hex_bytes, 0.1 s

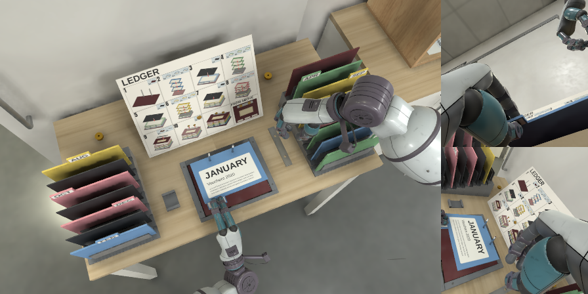R 191 864 390, 2 100 0, -90 2 43, 13, tips 21 41 153, 34 75 155, 9 75 154. L -8 1054 244, -31 3 95, 14 99 1, 0, tips 20 -46 152, 27 -65 152, 6 -67 154. Base. Camera 1114, -1 93 38, 100 1 0

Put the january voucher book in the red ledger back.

800800800800800800E3E8008008008008008008008008007FE8207FD7927F0805FFF800800800800800800800800800800800800
